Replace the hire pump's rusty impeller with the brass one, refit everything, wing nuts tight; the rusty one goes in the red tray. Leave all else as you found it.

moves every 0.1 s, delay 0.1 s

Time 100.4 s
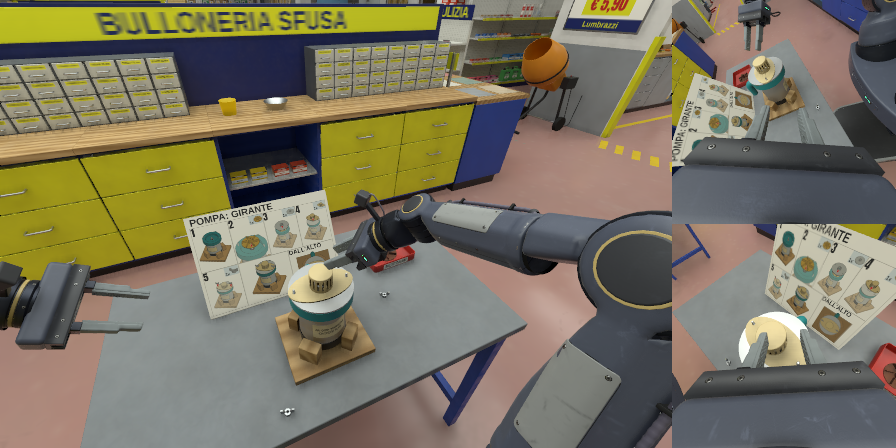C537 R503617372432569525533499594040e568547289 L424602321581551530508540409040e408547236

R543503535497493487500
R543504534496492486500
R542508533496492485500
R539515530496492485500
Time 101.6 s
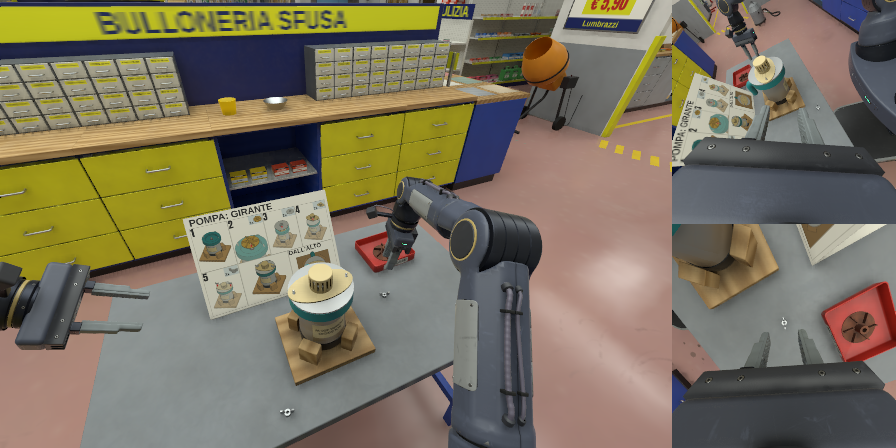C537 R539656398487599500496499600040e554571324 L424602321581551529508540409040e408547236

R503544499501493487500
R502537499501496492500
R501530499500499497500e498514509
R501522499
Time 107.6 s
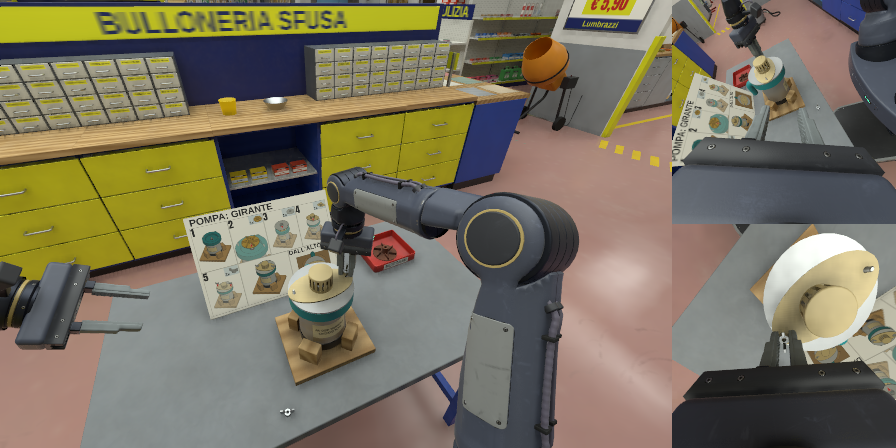C537 R508632370499600500402500522013e549553306 L424602321581551529508540409040e408547236

R501503499
R501503499
R500504499
R500504499
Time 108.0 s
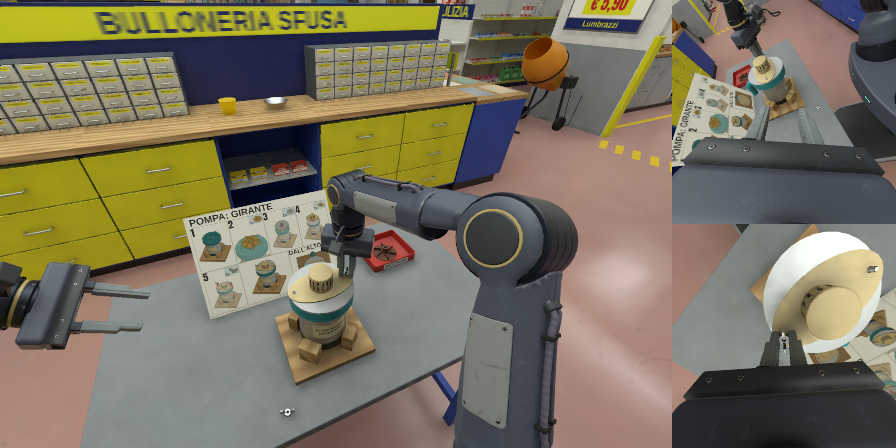C537 R508633370500600500402500522013e549553306 L424602321581551529508540409040e408547236

R501499499
hold
hold
R500499499
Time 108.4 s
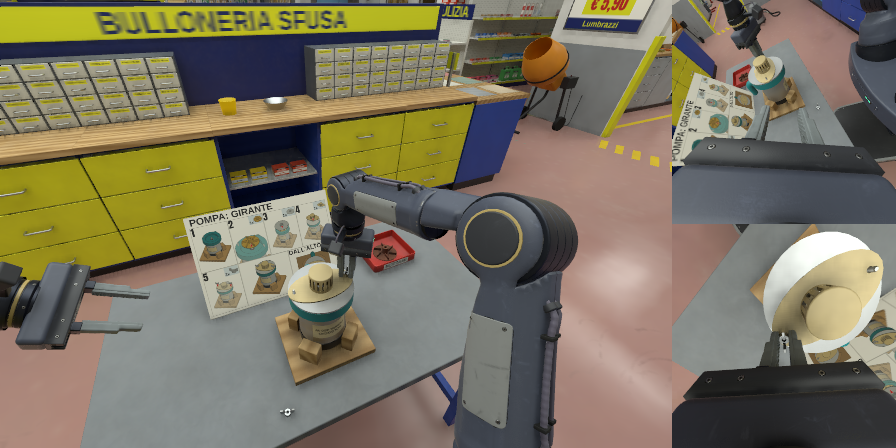C537 R508633370500600500402500522013e549553306 L424602321581551529508540409040e408547236

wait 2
R500500499500523500500
R500500499500546500500
R500500499500555500500
R500500499500555500500
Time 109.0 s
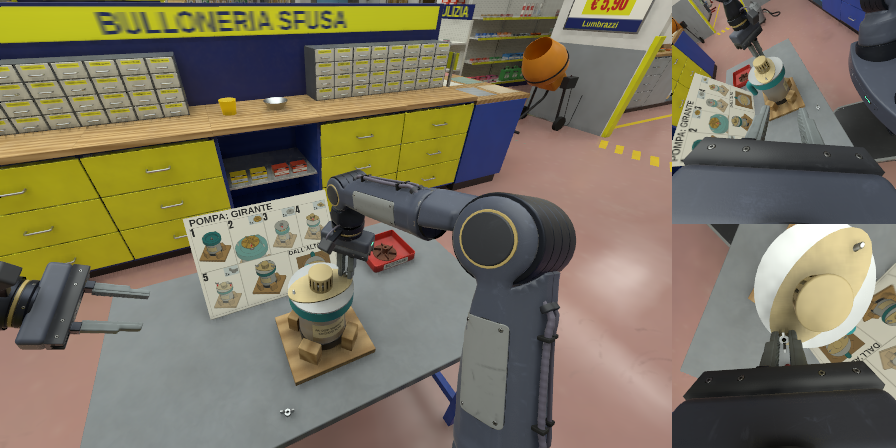C537 R508633370500600500420500560013e546552305 L424602321581551529508540409040e408547236

R501500499500556500500
R501500499500552500527
R501500499500533500500
R501500498500512500500
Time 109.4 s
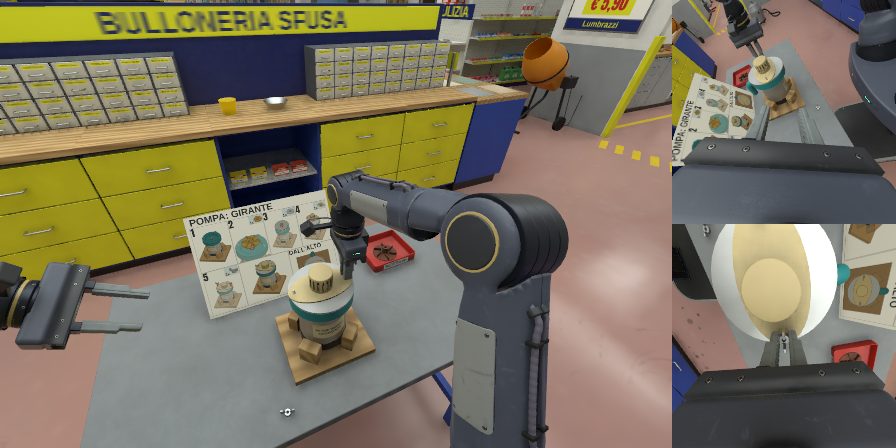C537 R508633370500600500485500599013e542551303 L424602321581551529508540409040e408547236

hold
hold
hold
hold
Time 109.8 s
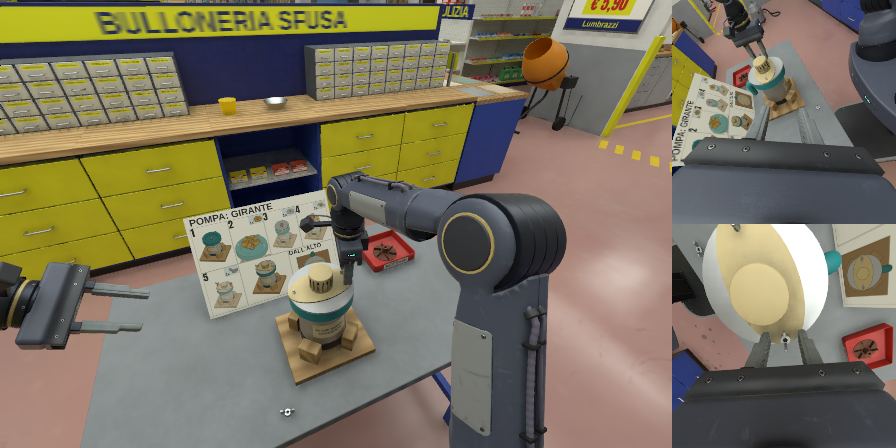C537 R508634370500600500489500599040e542551303 L424602321581551529508540409040e408547236

R501494496
R502490492
R502492493
hold
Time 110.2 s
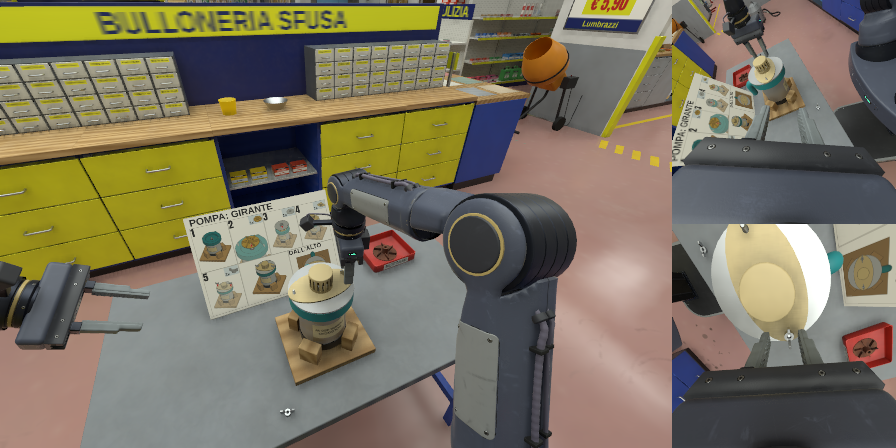C537 R508631368500600500489500599040e543550301 L424602321581551529508540409040e408547236

R500499500
hold
R502499499
R511499497500497500500
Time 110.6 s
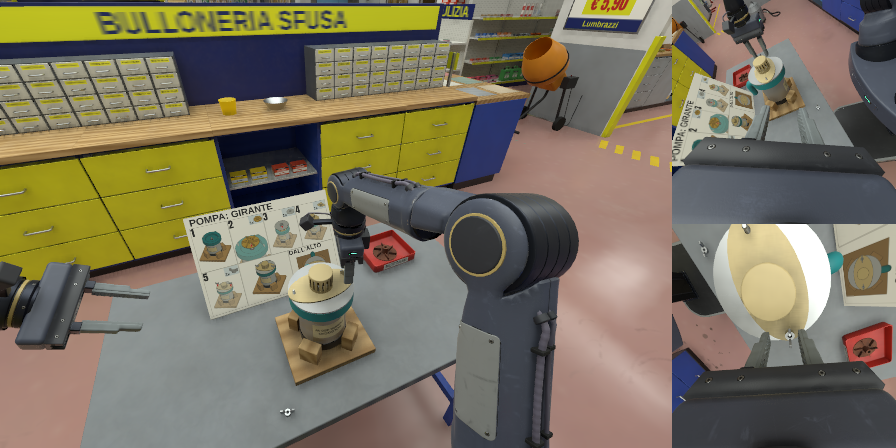C537 R508631368500600500489500599040e543550301 L424602321581551529508540409040e408547236

R519500495500494500500
R518500489500492500500
R509499484500491500500
R498499482500491499500
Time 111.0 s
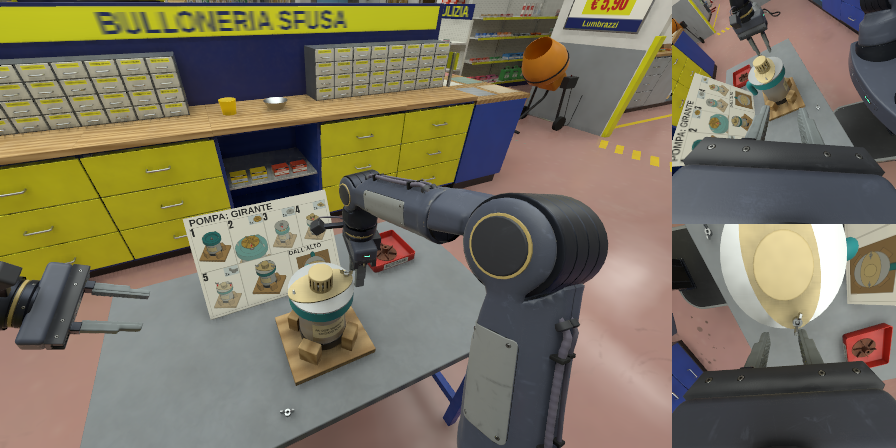C537 R514631364499600500478499598040e548548297 L424602321581551529508540409040e408547236

R488499484500491499500
R481500491500492500500
R478500497499492501500
R483500507500491500500
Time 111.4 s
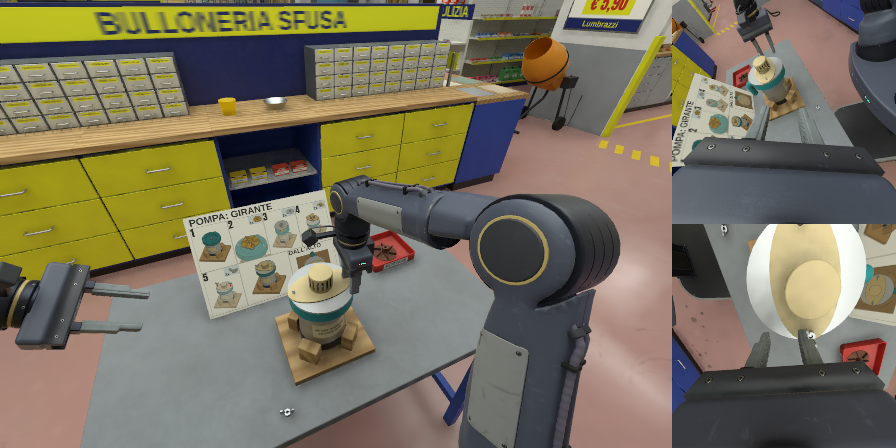C537 R507631360500600500466500594040e546547297 L424602321581551529508540409040e408547236

R492500515500491500500
R503499518500492501500
R514499517500492501500
R522500513500492500500
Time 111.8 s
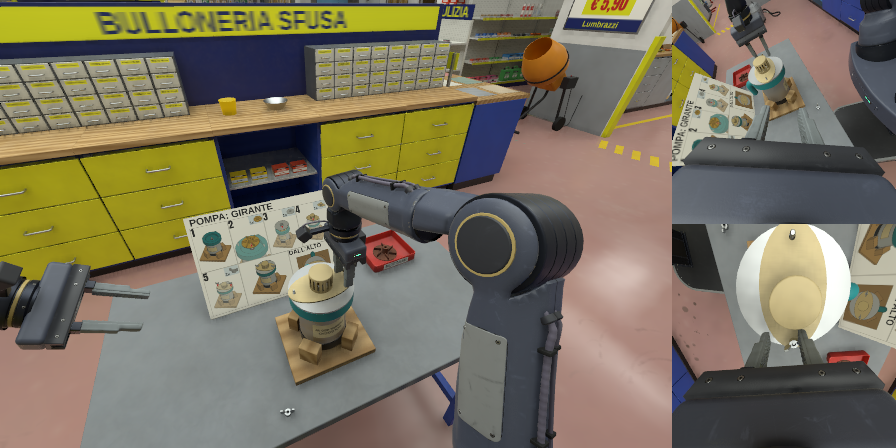C537 R507631366500600500456500590040e545549301 L424602321581551529508540409040e408547236

R526500507501492499500
R523500497501492500500
R515499487500492500500
R505499482500492499500
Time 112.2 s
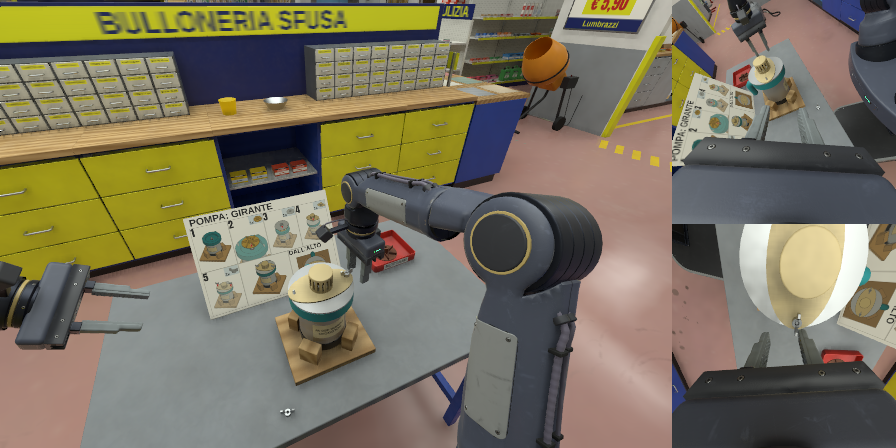C537 R516631367500600500444500583040e550549299 L424602321581551529508540409040e408547236

R494500481500492500500
R485500484500491500500
R480499488500491500500
R481499500500491500500
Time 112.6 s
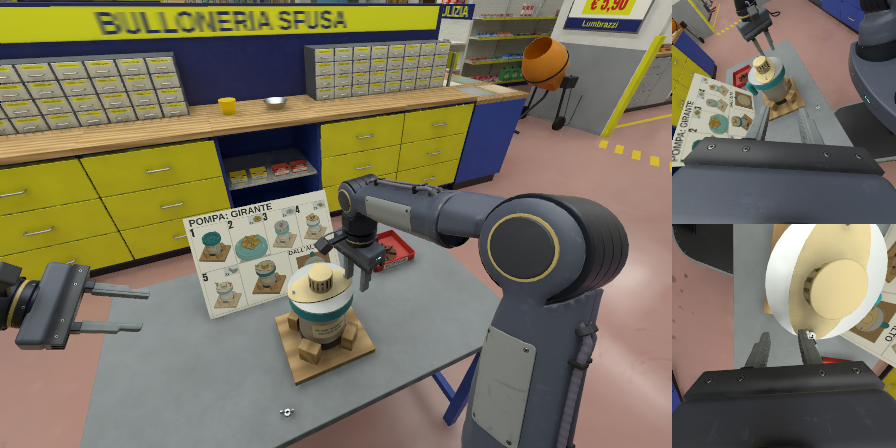C537 R511631361500600501434500575040e550548297 L424602321581551529508540409040e408547236

R487500511500492500500
R496500518500492501500
R505500521500491501500
R515500520500491500500
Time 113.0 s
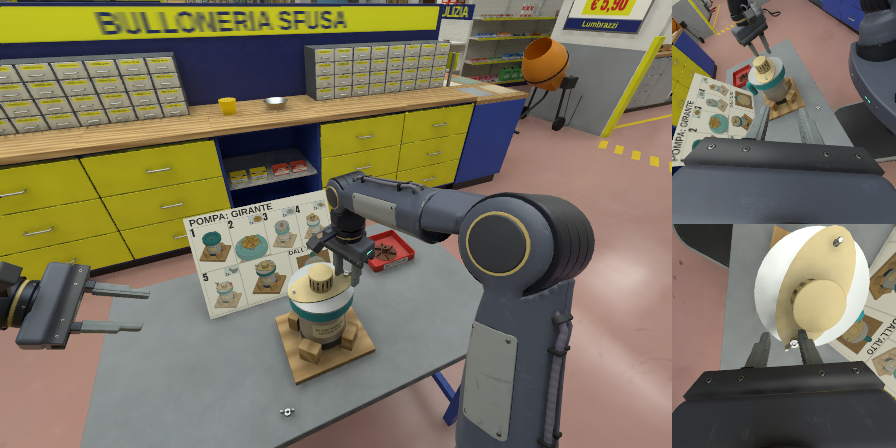C537 R509631367500600500425500566039e547551303 L424602321581551529508540409040e408547236

R520500516501492500500
R522500505501492500500
R519499494500492500500
R511499484500492500500
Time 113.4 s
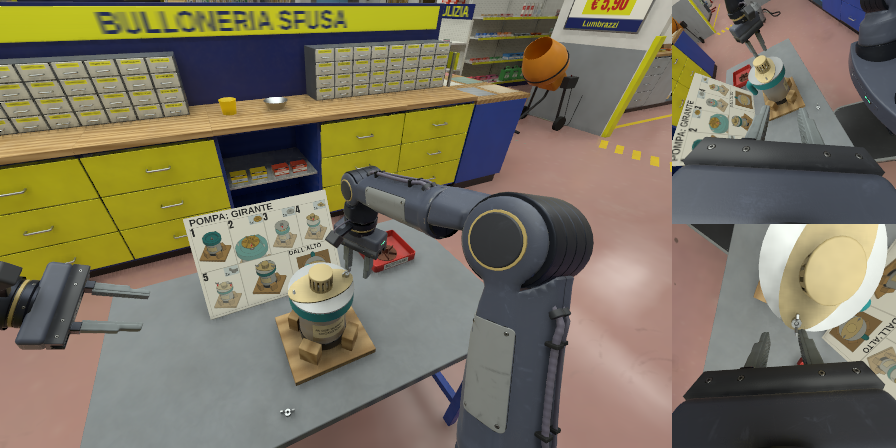C537 R516632370500600500417500556040e551551302 L424602321581551529508540409040e408547236

R501499480500492500500
R492499479500491500500
R486499483500491500500
R483499493500492500500e497502505
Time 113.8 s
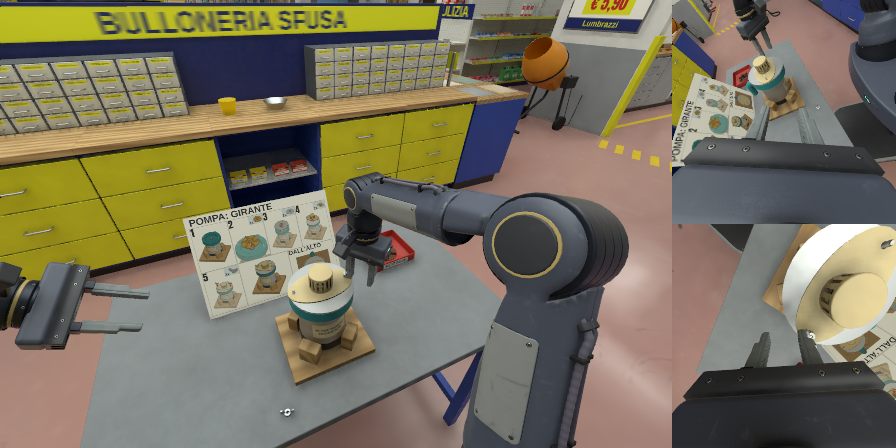C537 R514631363500600501411500545040e552548298 L424602321581551529508540409040e408547236

R483500505500492500500
R489500515500491500500
R497500521500491500500
R507500523500492500500
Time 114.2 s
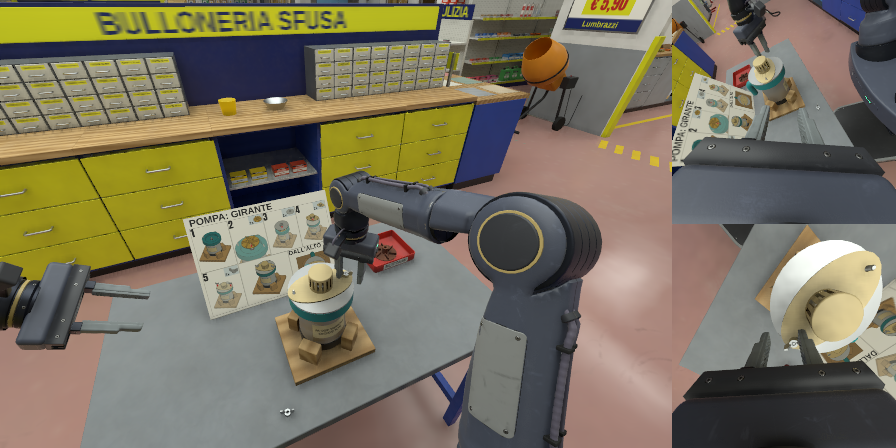C537 R510632368501600500406500533040e550552304 L424602321581551529508540409040e408547236

R513500522500492501500
R518500512500492501500
R519500500500492500500
R515499489501492499500
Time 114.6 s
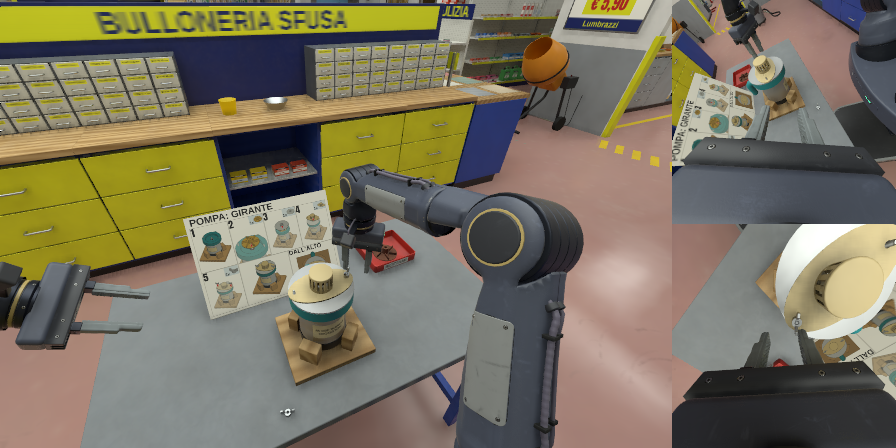C537 R516632373500600500402500521040e552554306 L424602321581551529508540409040e408547236

R509499481501492499500
R500499477500492500500
R493500478499492500500
R486499487499491500500
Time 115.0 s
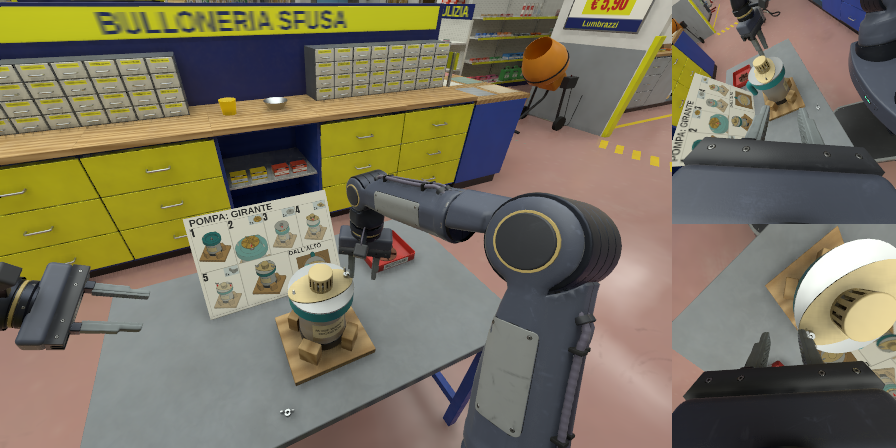C537 R516632365500600500401500510040e555550301 L424602321581551529508540409040e408547236

R482500498500491500500
R484500510500491500500
R488499517500492500500
R495499513500496501500
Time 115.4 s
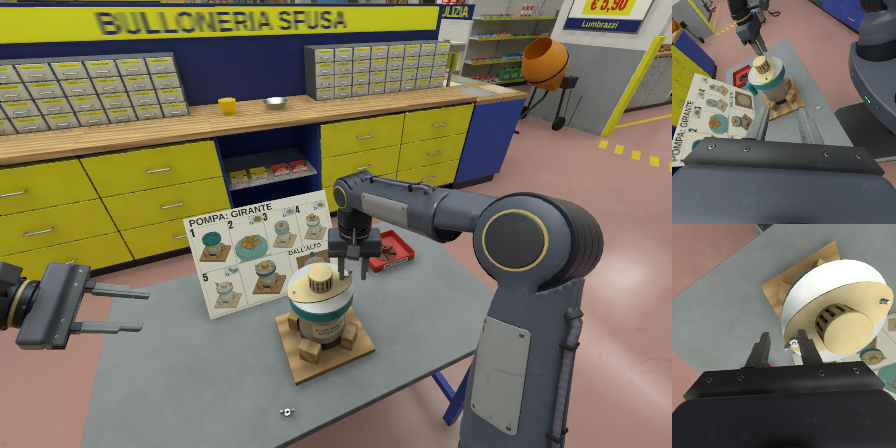C537 R510632369501600500400501497040e551553305 L424602321581551529508540409040e408547236

R498500505500499501500
hold
hold
R497500499501500500496
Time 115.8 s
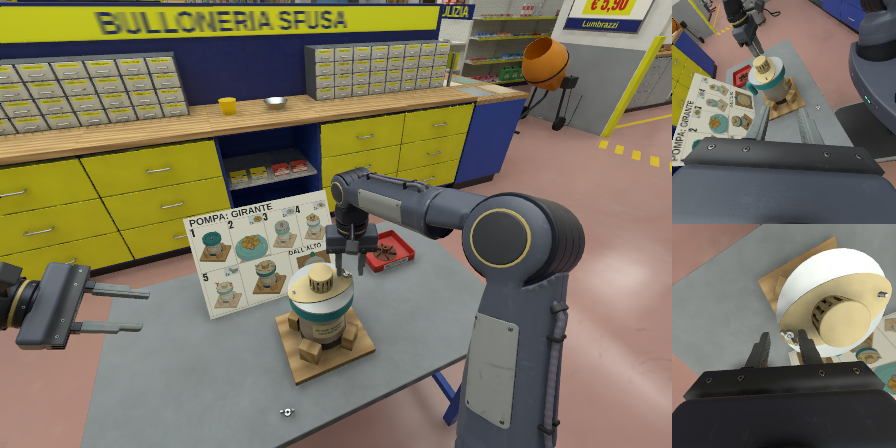C537 R510632370500600500400500496040e551553306 L424602321581551529508540409040e408547236

R493502499501500500484
R494504499500500500500
R498505499
R500504499
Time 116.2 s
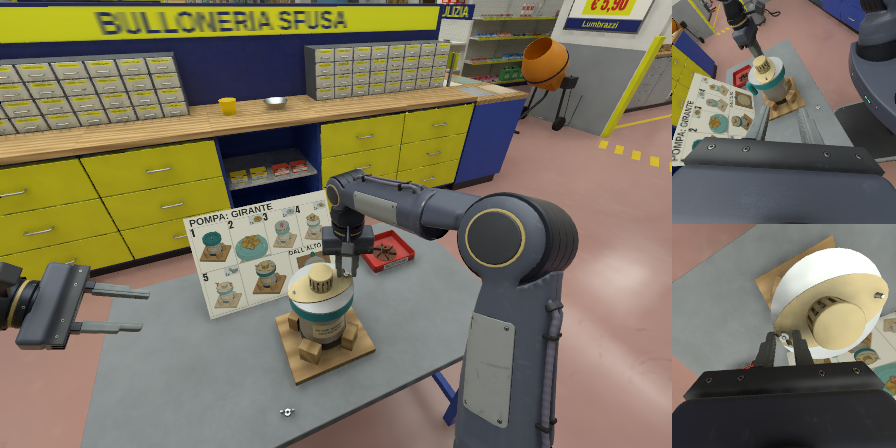C537 R508634370500600500400500496024e550554307 L424602321581551529508540409040e408547236

hold
hold
R501499500500500500476
hold
hold
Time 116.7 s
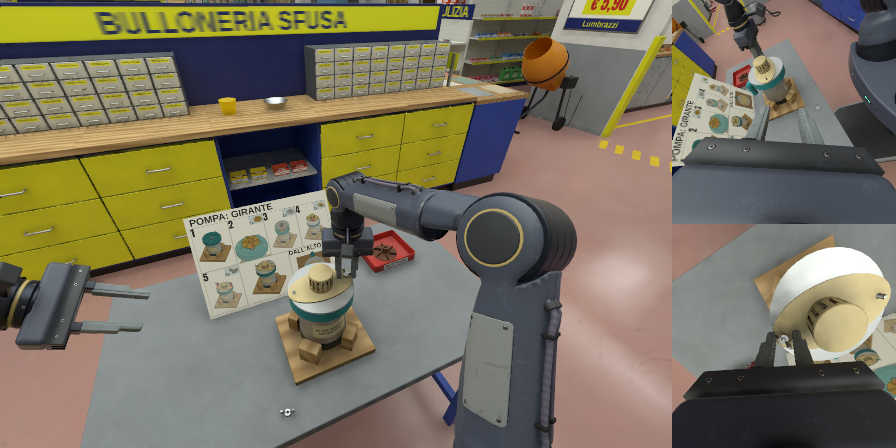C537 R508634370500600500400500496024e550554307 L424602321581551529508540409040e408547236

hold
hold
hold
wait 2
R500499499500512500500
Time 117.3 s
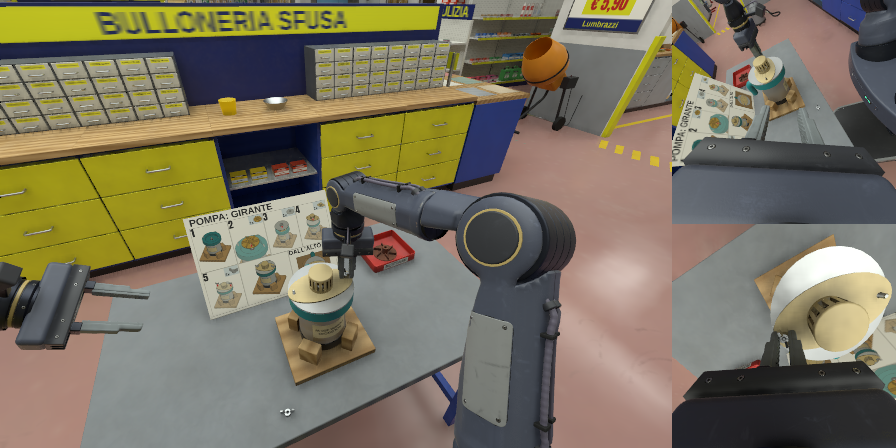C537 R508634370500600500400500496012e550554307 L424602321581551529508540409040e408547236

R500499499500524500500
R500499499500529500500
R500499499500529500500
R500499499500529500500
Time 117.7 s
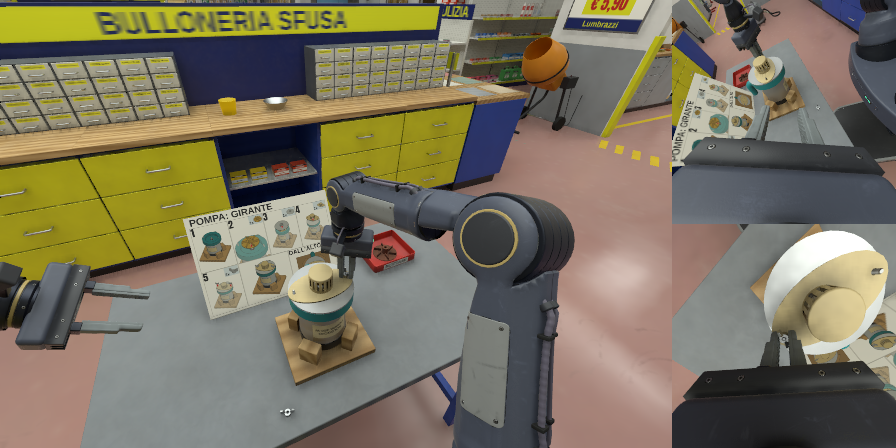C537 R508634370500600500403500524012e548553307 L424602321581551529508540409040e408547236

R500499499500529500500
R500499499500529500500
R500499499500529500500
R500499499500530500500
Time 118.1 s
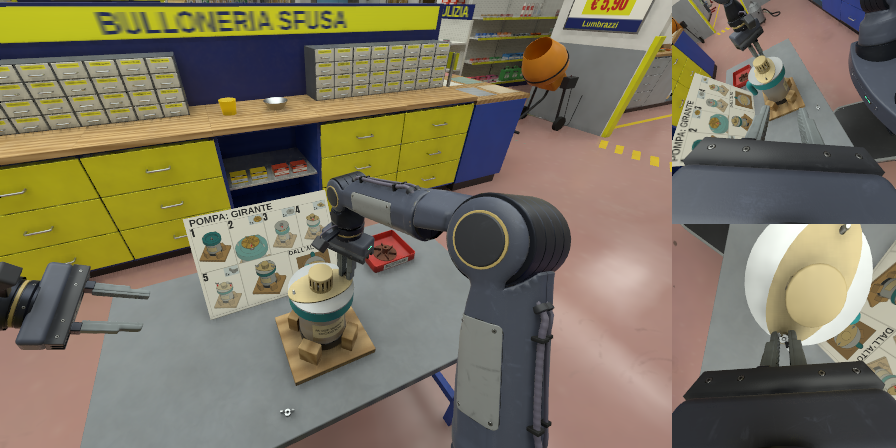C537 R508634370500600500422500562012e546552305 L424602321581551529508540409040e408547236

R500499499500528500500
R500499499500521500500
R500499499500514500500
R500499499500511500500
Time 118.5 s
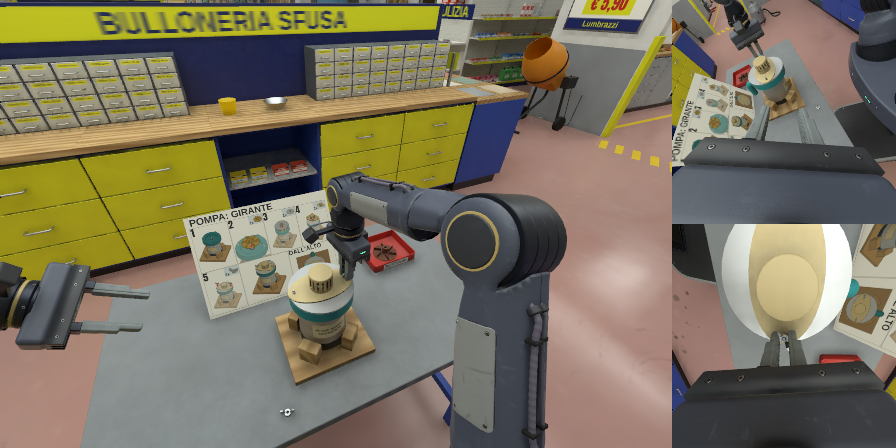C537 R508634370500600500451500587012e544552304 L424602321581551529508540409040e408547236

R500499499500510500500
R500499499500500500500
hold
hold
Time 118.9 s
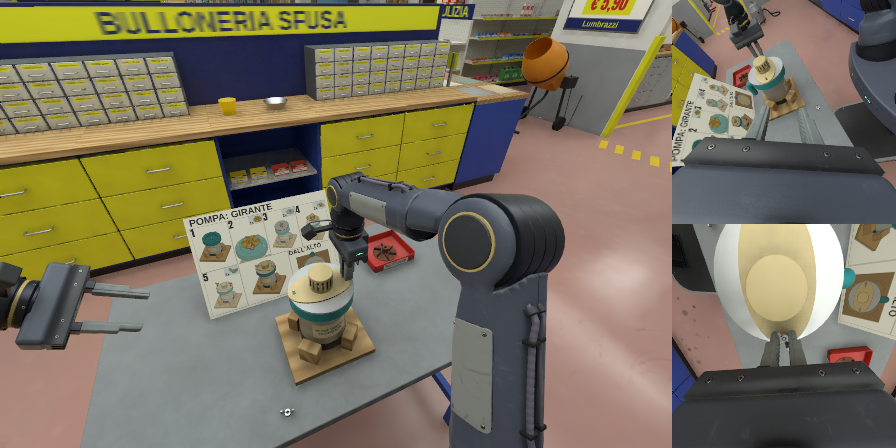C537 R508634370500600500459500591012e543552304 L424602321581551529508540409040e408547236

hold
hold
R500499499500499500522
hold
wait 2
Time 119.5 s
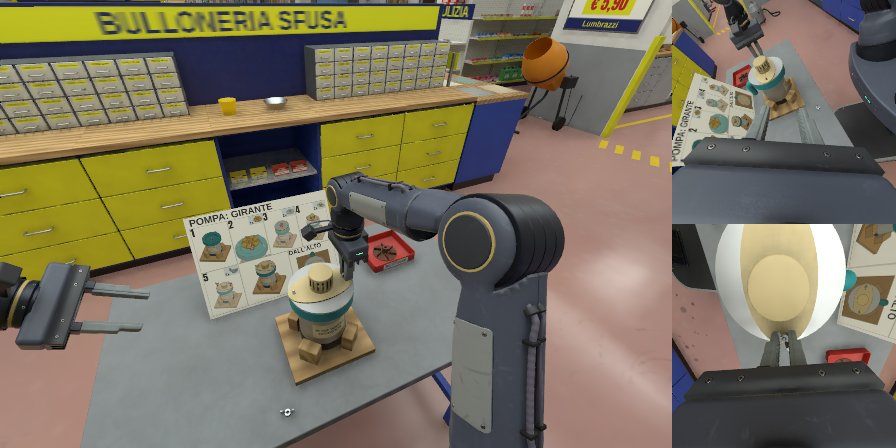C537 R508634370500600500459500591013e543552304 L424602321581551529508540409040e408547236

hold
hold
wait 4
R502500499
hold
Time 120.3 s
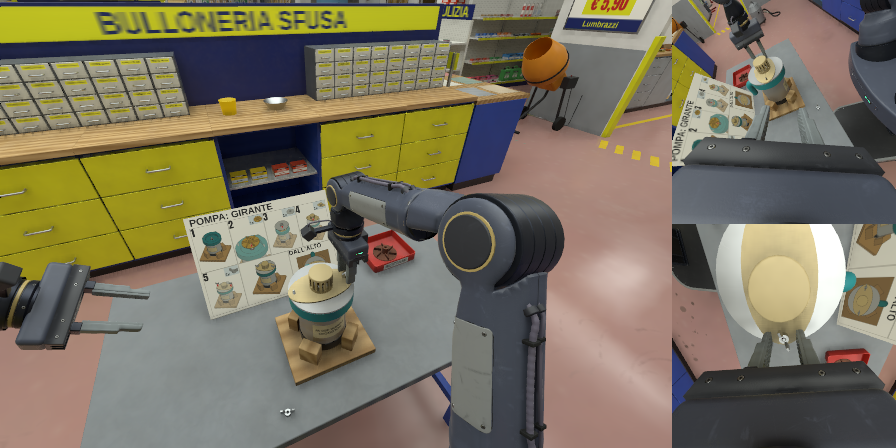C537 R508634370500600500458500591034e543552304 L424602321581551529508540409040e408547236

hold
hold
R501490499
R500479498500500500506
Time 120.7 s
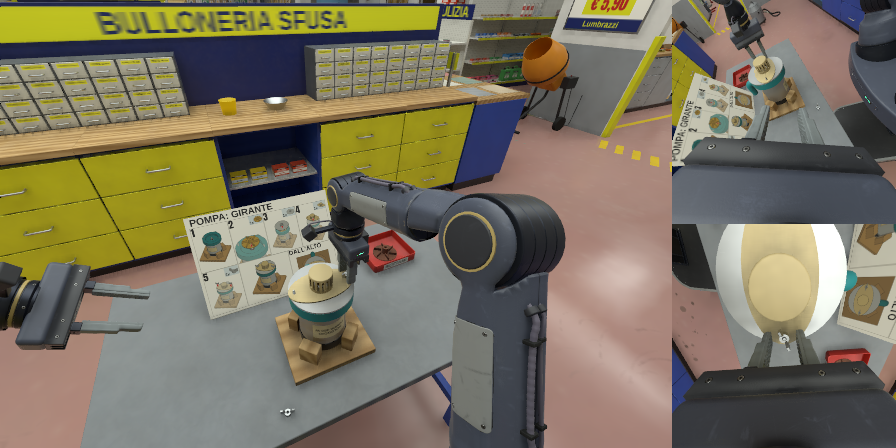C537 R508634370500600500458500591034e543552304 L424602321581551529508540409040e408547236

R498468494
R493465487500501500500
R485476474500502500500
R478490461500503500500
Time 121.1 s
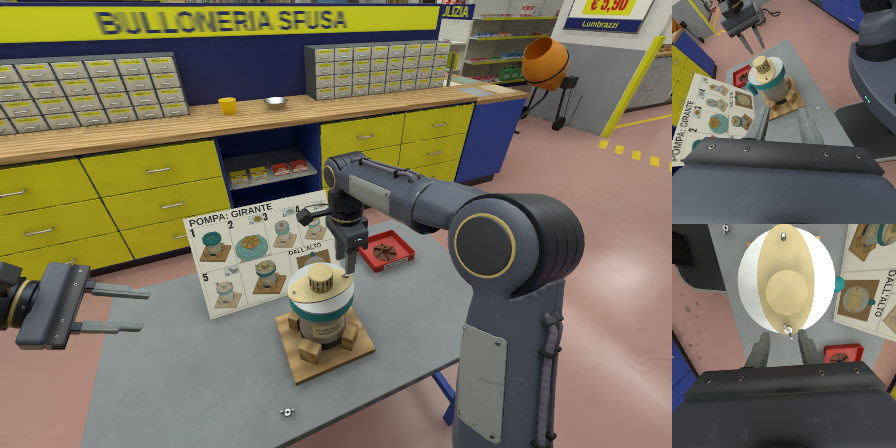C537 R506621366500600500459500591040e544549300 L424602321581551529508540409040e408547236

R474497454500504500500
R474498453500504500500
R474499454500504500500
R473499453500504501500
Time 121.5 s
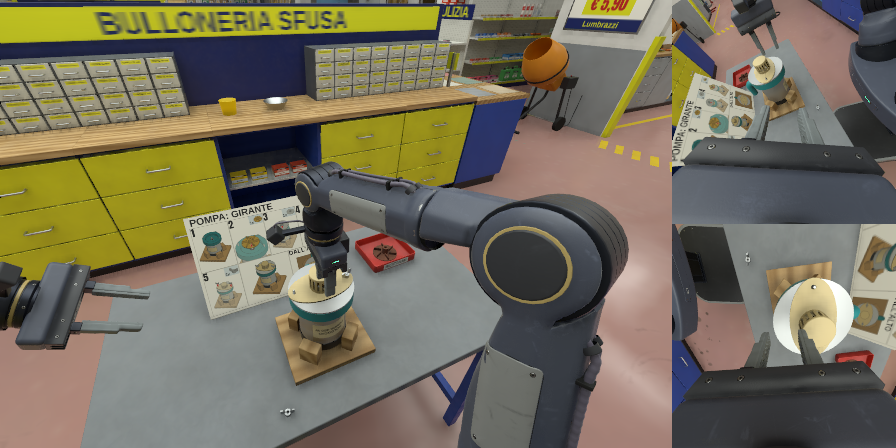C537 R493620345500600500465500594040e545543289 L424602321581551529508540409040e408547236

R474501455500504501500
R475505455500504500500
R476513457499505500500
R478522461499505500500
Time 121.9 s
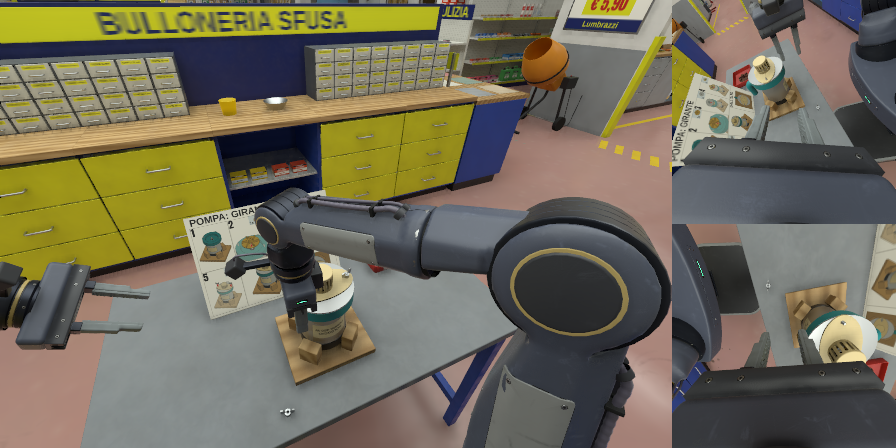C537 R483622328500600501470499595040e544542284 L424602321581551529508540409040e408547236

R482533468500505500500
R487541476500505501500
R493548485500505501500
R498550493500504500500
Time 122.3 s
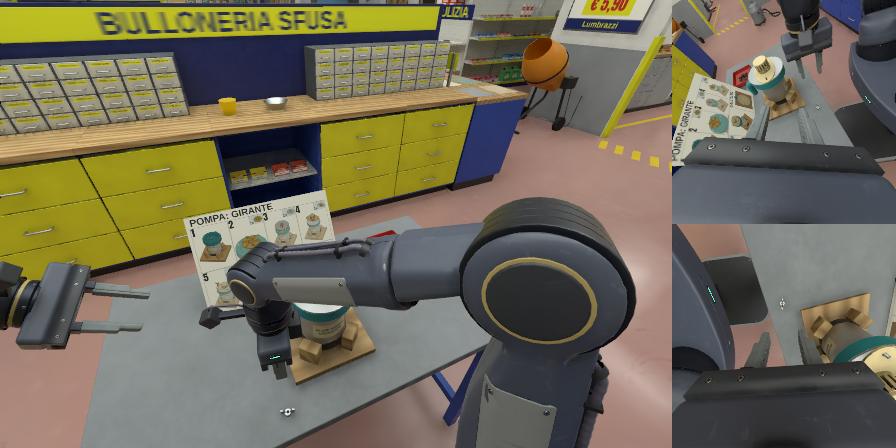C537 R475640316500600500479500598040e536542284 L424602321581551529508540409040e408547236

R500552497500504500500
R500550499500504501500
R501548499500504501500
R502543499500503500500e475515517
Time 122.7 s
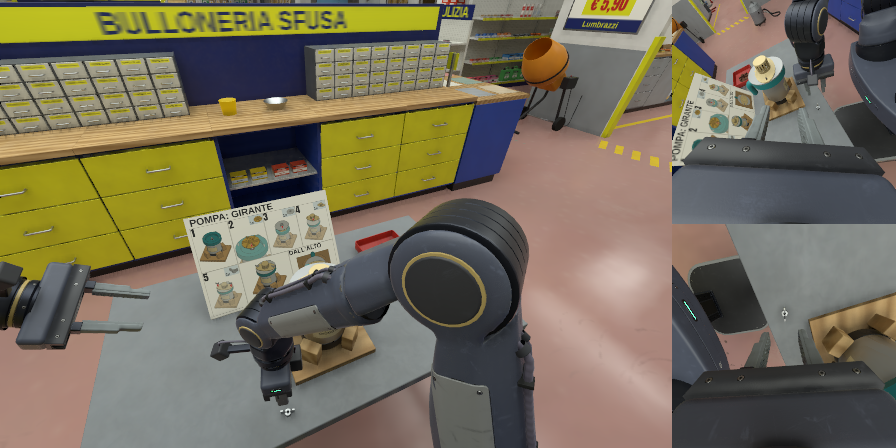C537 R475662315500600500485500599040e523547291 L424602321581551529508540409040e408547236

R501536499e479514516
R501528500500501501500
R501520500
R501513499
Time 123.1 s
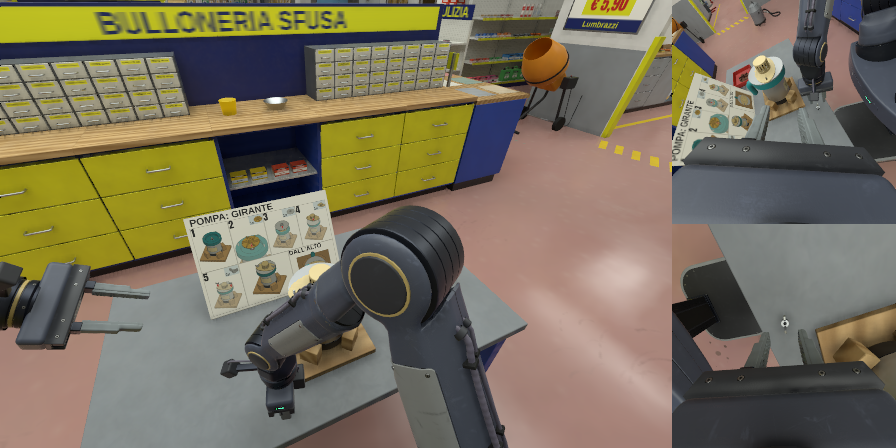C537 R475676315500600500487500599040e515552296 L424602321581551529508540409040e408547236

R501505499
R501501499
hold
hold
R500507500
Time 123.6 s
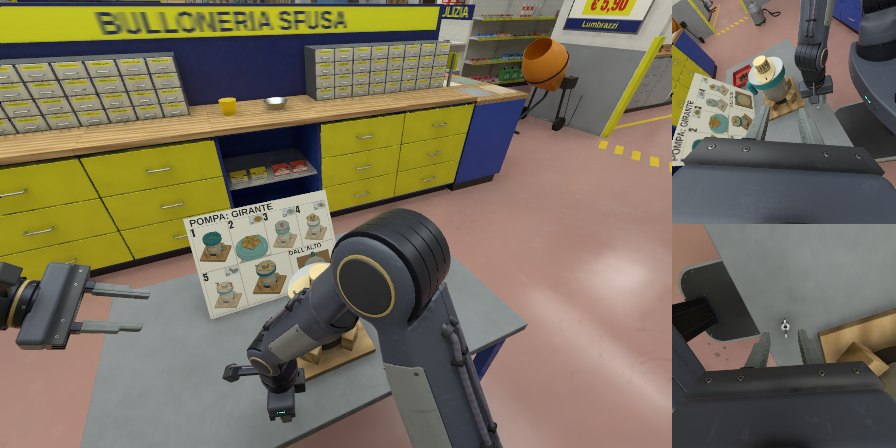C537 R475677315500600500487500599040e514553297 L424602321581551529508540409040e408547236

R500514501
R500518501
R500518501500500500487
R501515500
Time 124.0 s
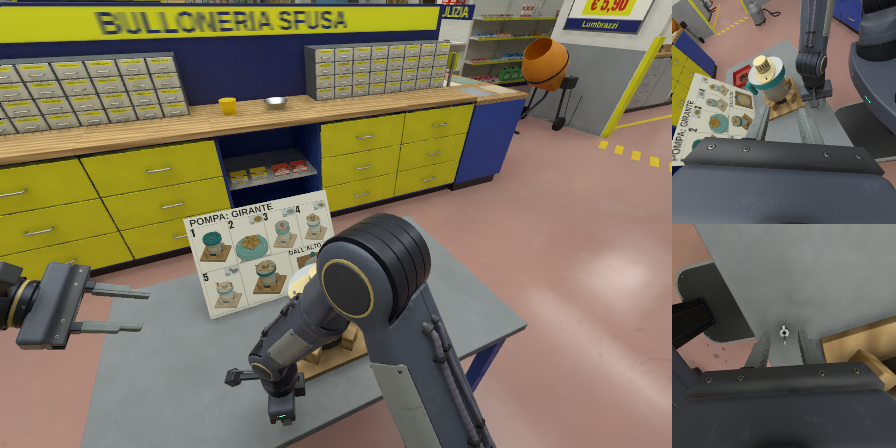C537 R474683315500600500487500599040e511556299 L424602321581551529508540409040e408547236

R501509500
R501504500
hold
hold
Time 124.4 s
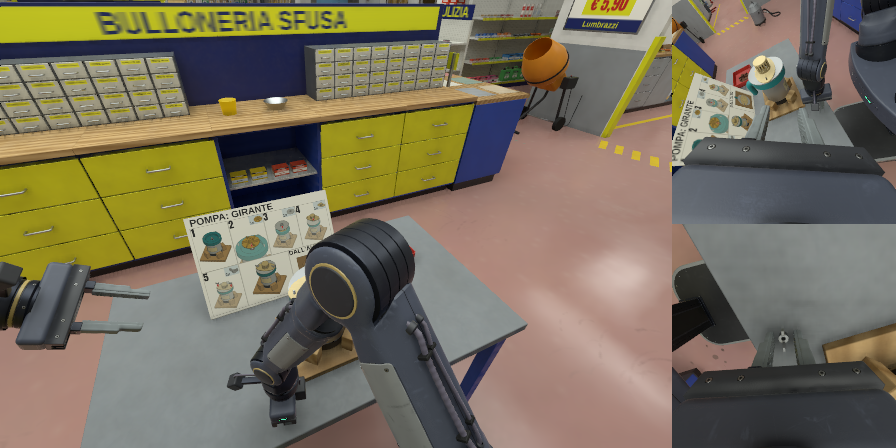C537 R474687316500600500487500599027e507559301 L424602321581551529508540409040e408547236

R500499499501501500473
hold
R501499499500500500500
hold
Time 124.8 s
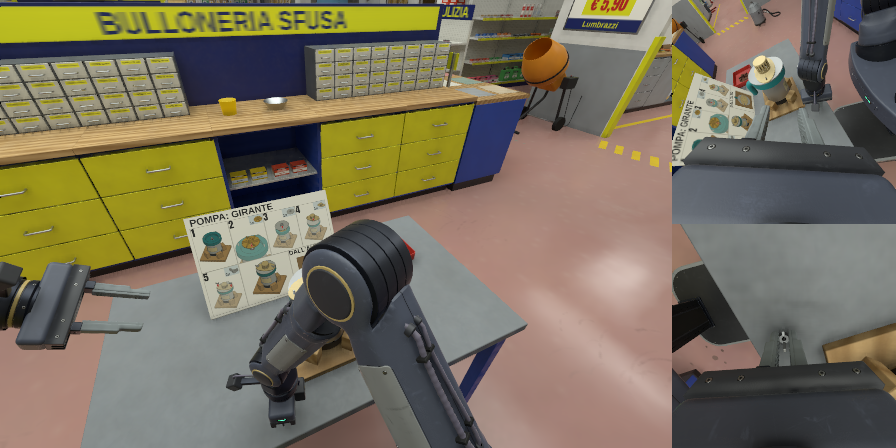C537 R474687315500600500487500599013e507559300 L424602321581551529508540409040e408547236

hold
hold
R501489499
R501478499
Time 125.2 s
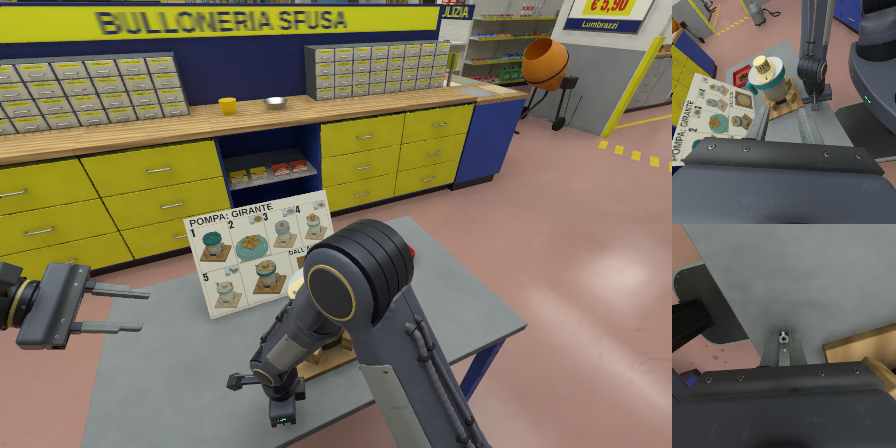C537 R474687315500600500487500599013e507559300 L424602321581551529508540409040e408547236

R501465499
R501456500500498500500e531480488
R501452500500491500500
R501452500500485500500
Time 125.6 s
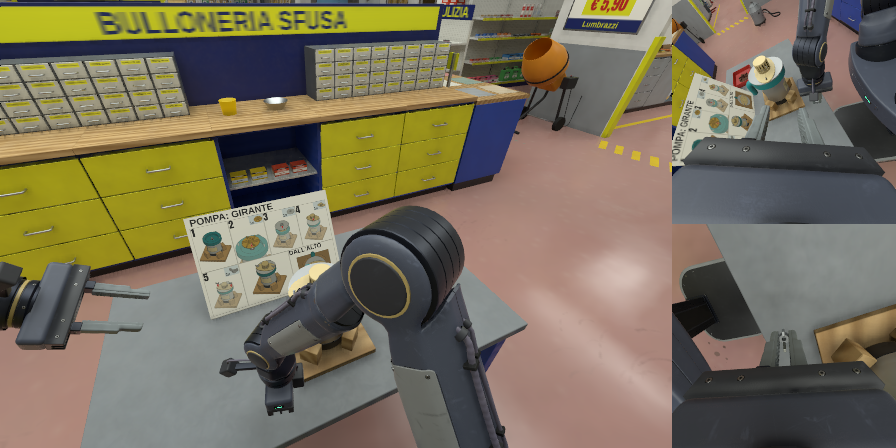C537 R474671316500600501485499599013e517551295 L424602321581551529508540409040e408547236

R501450499500482500500
R501451499500481499500
R501450500500481499500
R501452501499481500500
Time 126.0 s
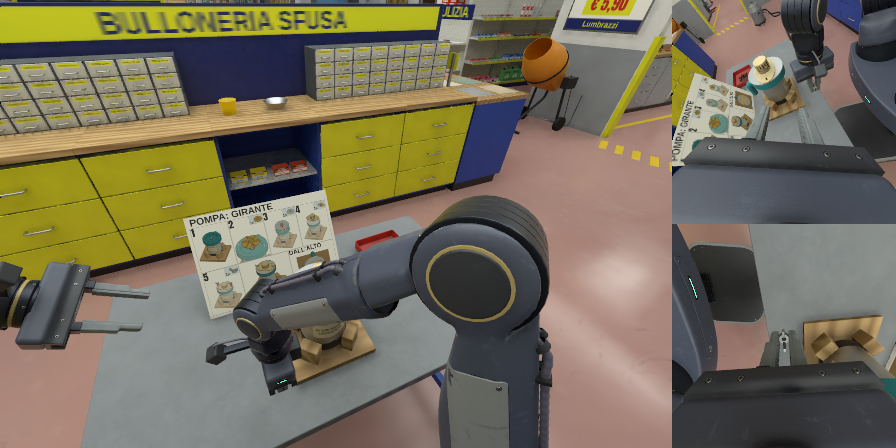C537 R474649316500600501459499591013e531545290 L424602321581551529508540409040e408547236

R501456505499481500500
R502461509500481500500
R502467513500481500500
R502471518500481500500
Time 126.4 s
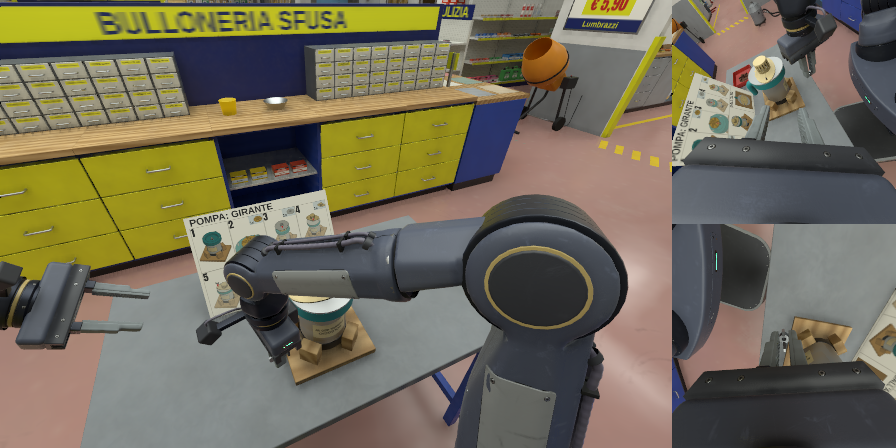C537 R474629319499600500432499573013e540543287 L424602321581551529508540409040e408547236

R502477525500481500500
R503483532500481500500
R504490540500481500500
R504497543501482500500
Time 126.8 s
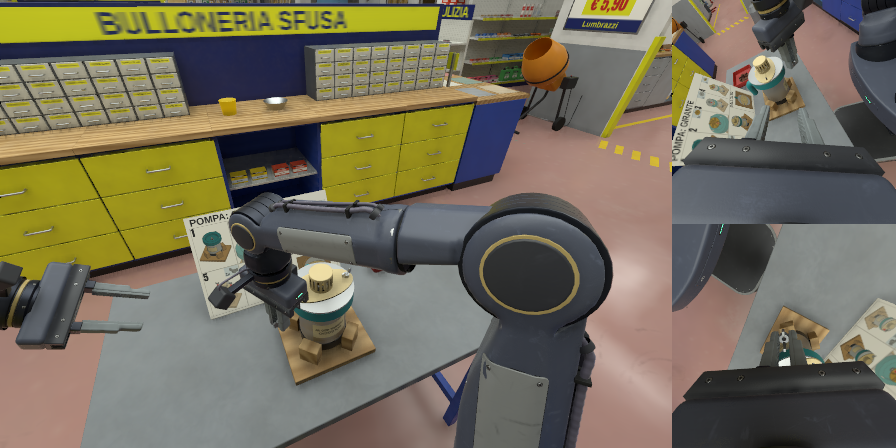C537 R475622333500600499414500551013e540545292 L424602321581551530508540409040e408547236

R503501546501482500500
R503502545501482500500
R503504538501485500500
R503506528501488500500
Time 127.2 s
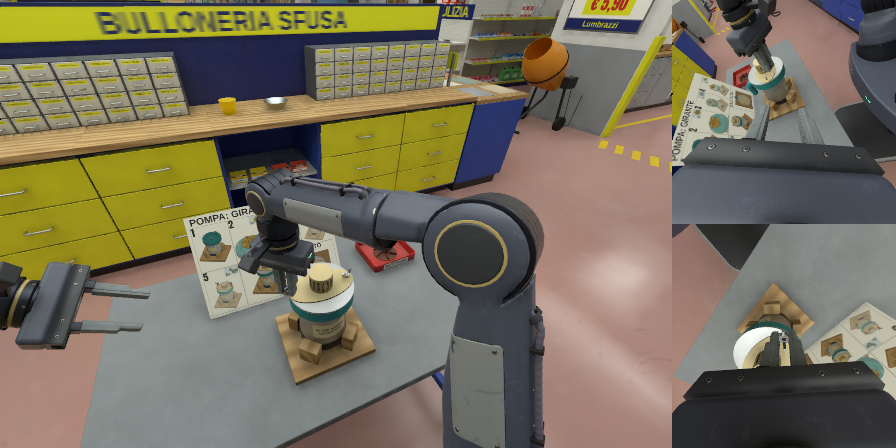C537 R477623352500600500404500528013e536550301 L424602321581551530508540409040e408547236

R503510518501492500500
R502514510
R501514504
R501512500
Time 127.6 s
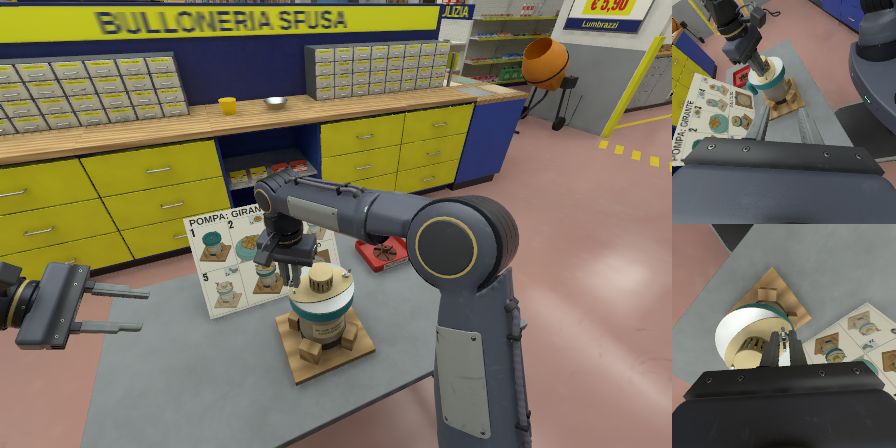C537 R477628357500600501402500521013e535553305 L424602321581551529508540409040e408547236

R501507499
hold
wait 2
R501500499
R501502500
